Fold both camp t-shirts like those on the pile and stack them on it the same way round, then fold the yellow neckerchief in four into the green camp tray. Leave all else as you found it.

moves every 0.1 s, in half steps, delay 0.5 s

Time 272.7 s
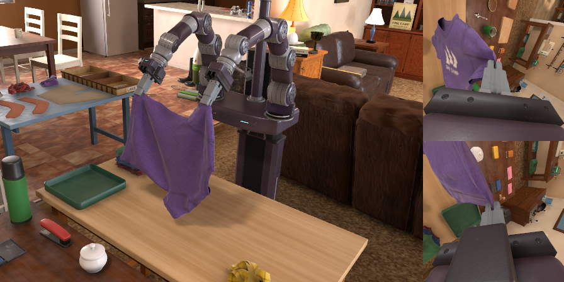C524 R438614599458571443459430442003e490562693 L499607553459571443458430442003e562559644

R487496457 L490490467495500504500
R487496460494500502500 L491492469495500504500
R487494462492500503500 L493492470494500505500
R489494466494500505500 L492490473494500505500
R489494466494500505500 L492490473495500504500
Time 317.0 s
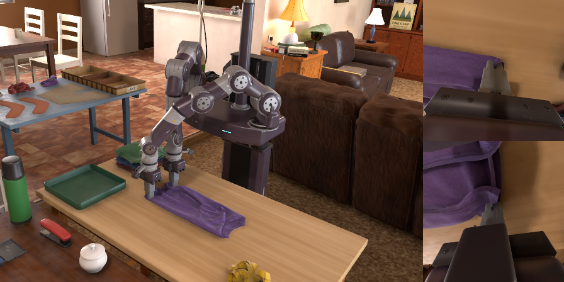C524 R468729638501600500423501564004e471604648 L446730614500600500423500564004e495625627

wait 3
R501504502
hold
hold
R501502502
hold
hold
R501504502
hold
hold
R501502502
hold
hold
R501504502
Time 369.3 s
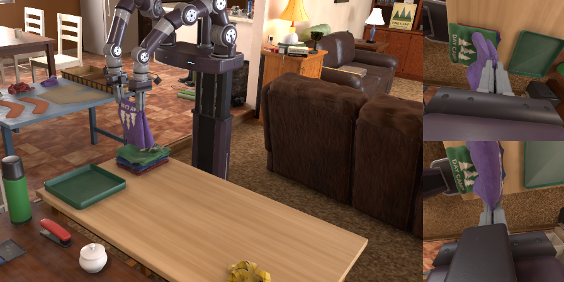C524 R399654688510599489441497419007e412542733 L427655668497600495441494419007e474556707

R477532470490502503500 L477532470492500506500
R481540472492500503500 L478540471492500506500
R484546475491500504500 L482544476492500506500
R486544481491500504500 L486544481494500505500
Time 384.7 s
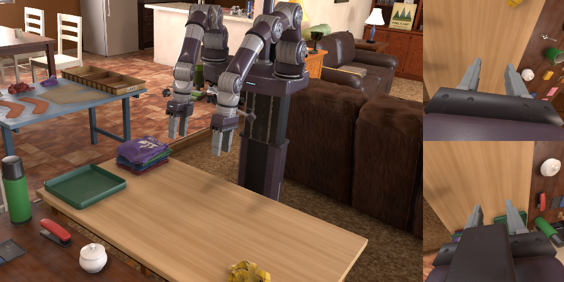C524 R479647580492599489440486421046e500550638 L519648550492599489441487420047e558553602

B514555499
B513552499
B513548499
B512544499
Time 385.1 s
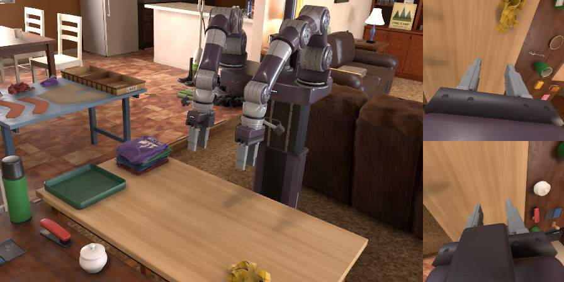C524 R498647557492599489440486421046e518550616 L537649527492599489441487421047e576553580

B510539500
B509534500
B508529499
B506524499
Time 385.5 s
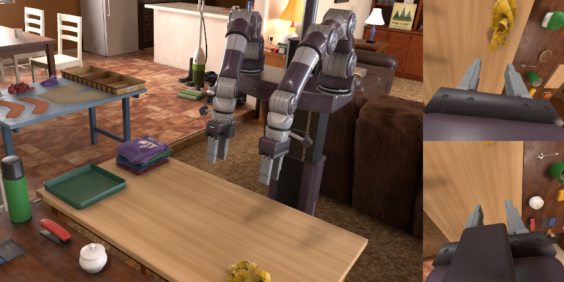C524 R511647540491599489440486421046e530550602 L551649510492599489440487421047e588553565

B504519500
B503513500
B502508500
hold
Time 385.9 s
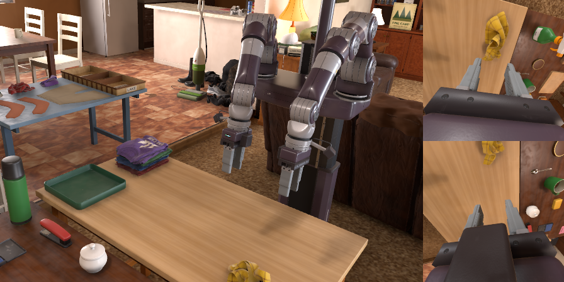C524 R523647526491599489440486421046e541550587 L562649496492599489440487421047e599553551

hold
hold
hold
hold
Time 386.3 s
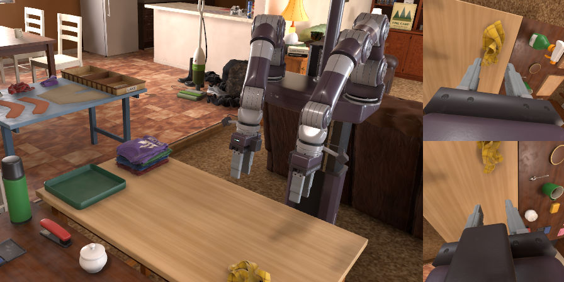C524 R528647519491599489440486421046e546550581 L567649489492599489440487421047e605553544

hold
R501502502 L501502502
R500512503e499516498 L500510503e499516498
R498522504e499528498 L498522504e499528498
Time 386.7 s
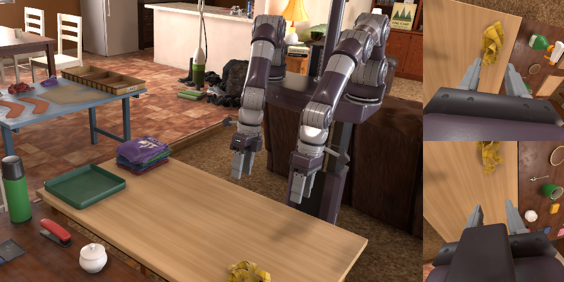C524 R528647519492599489440486421046e547550580 L567648489492599489440487421047e605553544

R499534506e499538498 L499534506e499538498
R500542503e499544498 L500542503e498544497
R500546503e498548497 L501544502e498546497
R501544502e499546498 L501542502e498544497
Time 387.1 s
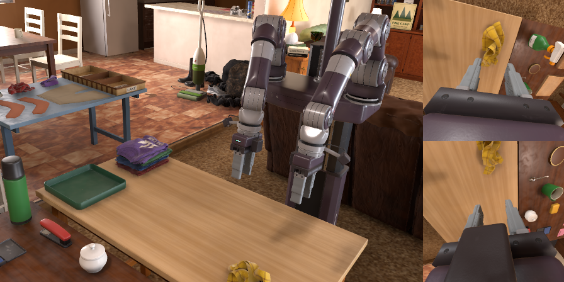C524 R528647519491599489440486421046e547550580 L568649489492599489440487421047e605553543

R502540503e499544498 L500540503e499544498
R501538504e499544498 L501538504e499544498
R500538503e499544498 L501538504e499544498
R500536503e499542498 L500536503e499542498
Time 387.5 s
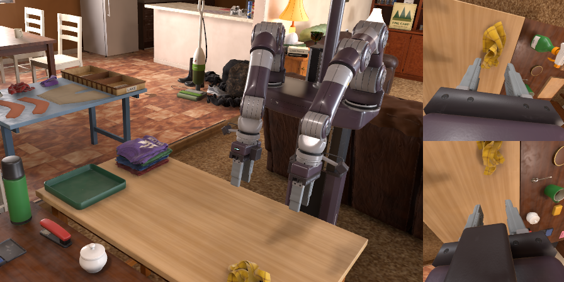C524 R528655519492599489440486421046e547558580 L567657489492599489440487421047e605561543

R500536503e499542498 L500536503e498542497
R500536503e500542500 L500536503e499540498
R500536503e500542500 L501536502e499542498
R500536503e499542498 L501536502e499542498
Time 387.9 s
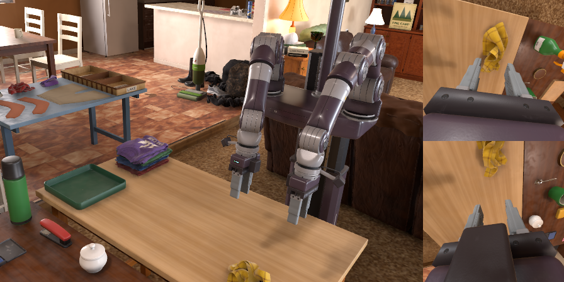C524 R528666519492599489440486421046e547569579 L568667489492599489440487421047e605572543

R501536504e499542498 L501536504e499542498
R501538504e499544498 L500538503e499542498
R500540503e499546498 L500540503e498544497
R500540503e499546498 L500540503e499544498
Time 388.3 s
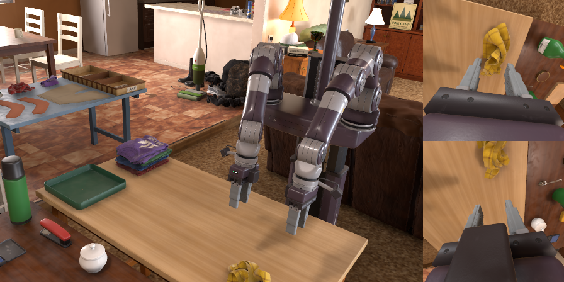C524 R528674519491599489440486421046e547578580 L567676489492599489440487421047e605581543

R500538503e499544498 L500538503e499544498
R501532502e500538500 L501530504e500538500
R501520502e500530500 L502520503e501530502
R500508503 L501508502
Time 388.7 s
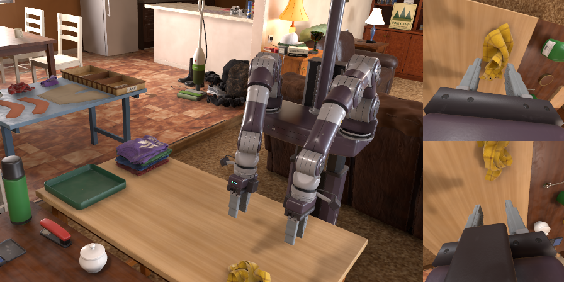C524 R528682519492599489440486421046e547585580 L568684489492599489440487421047e605588543

hold
hold
hold
hold
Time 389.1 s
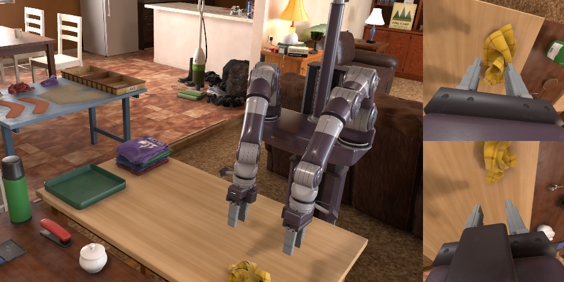C524 R528691519492599489440486421046e547595580 L568693489492599489440487421047e605598544

R503534500503500498497
R505568496506498495495
R504580495506498495500
R502572493506498495497
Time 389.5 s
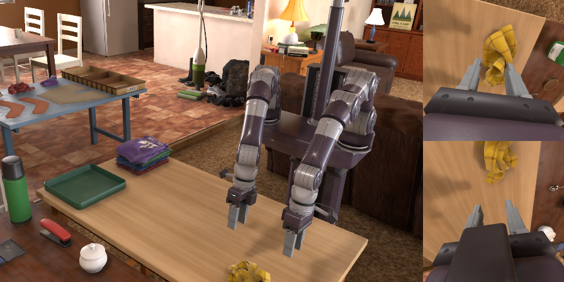C524 R528692519492599489440486421046e547595580 L568693489492599489440487421047e605598544

R502564496505498494500
R503558498505498494497
R503552498505498496500
R502546499503500498497
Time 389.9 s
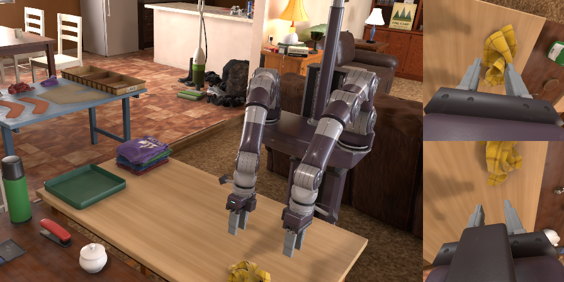C524 R529699518493599492440490421041e546602577 L568693489492599489440486421047e605598544

R502540499502500499500
R502532499502500499500
R502518499
hold
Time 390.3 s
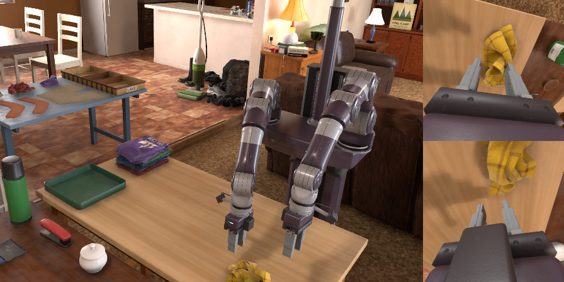C524 R529714516498600497441497420035e545618573 L568693489492599489440486421047e605598544

hold
R501498504
hold
R501506502
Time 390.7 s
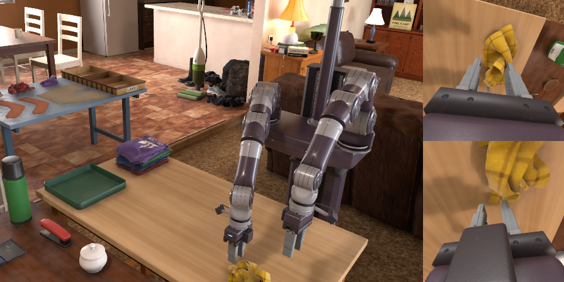C524 R530723515500600501441500419032e545630573 L568693489492599489440487421047e605598544

R502516499499500498500
R503520500
R503518500
R503510500
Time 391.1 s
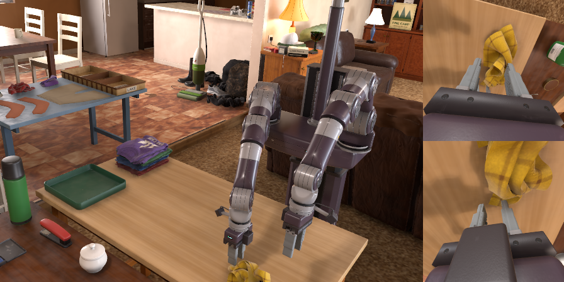C524 R530724515500600500441500419032e545631573 L568693489492599489440487421047e605598544

hold
hold
hold
hold
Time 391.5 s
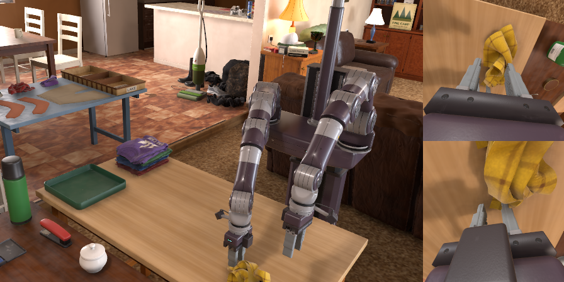C524 R530727515500600500441500419032e545635573 L568693489492599489440487421047e605598544

R500502503
R500504503
R501504504
R501506504
